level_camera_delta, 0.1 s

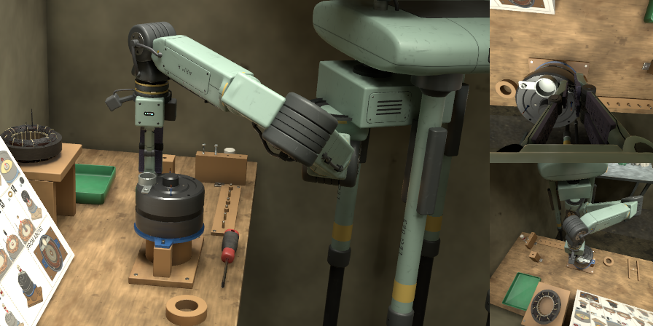R -148 585 1470, 0 100 0, -1 0 100, 10. Base. Camera 768, 2 36 93, 100 -6 0

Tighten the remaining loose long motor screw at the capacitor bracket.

R500501500500500500498 B500500500
